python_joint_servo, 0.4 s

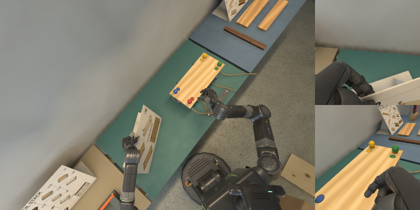R joints 59 44 -41 120 26 -103 116, 539 -239 1113, 58 33 -74, 50 -87 0, 17, tips 15 24 125, 15 69 126, 7 44 74, -10 41 66, -22 39 60. L joints 98 55 -79 98 73 -83 97, 555 258 1139, 15 -48 -87, -71 -66 24, 0, tips 14 -39 124, 22 -51 125, 5 -51 124, -10 -40 62, -21 -39 56. Torso joints 327. Base. Camera 289 112 2162, 33 -8 -94, -57 -81 -13
right.servo_j([1.030, 0.770, -0.723, 2.097, 0.455, -1.796, 2.022])
right.gripper.move(0.017)
right.move_thumb(0.015, 0.024, 0.125)
right.move_index(0.015, 0.069, 0.126)
right.move_middle(0.007, 0.044, 0.074)
right.move_ring(-0.010, 0.041, 0.066)
right.move_little(-0.022, 0.039, 0.060)
left.servo_j([1.717, 0.953, -1.371, 1.706, 1.274, -1.443, 1.697])
left.gripper.move(0.000)
left.move_thumb(0.014, -0.039, 0.124)
left.move_index(0.022, -0.051, 0.125)
left.move_middle(0.005, -0.051, 0.124)
left.move_ring(-0.010, -0.040, 0.062)
left.move_little(-0.021, -0.039, 0.056)
torso.move(0.327)
base.move(0.000, 0.000, 0.000)

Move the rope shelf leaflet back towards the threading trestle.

right.servo_j([1.029, 0.770, -0.723, 2.096, 0.454, -1.794, 2.023])
right.move_thumb(0.015, 0.024, 0.124)
right.move_index(0.015, 0.070, 0.126)
right.move_middle(0.006, 0.044, 0.073)
right.move_ring(-0.010, 0.041, 0.065)
right.move_little(-0.021, 0.039, 0.059)
left.servo_j([1.826, 0.907, -1.325, 1.691, 1.346, -1.575, 1.707])
left.move_thumb(0.019, -0.070, 0.108)
left.move_index(0.019, -0.034, 0.117)
left.move_middle(0.005, -0.038, 0.116)
left.move_ring(-0.010, -0.041, 0.058)
left.move_little(-0.021, -0.039, 0.053)
torso.move(0.328)
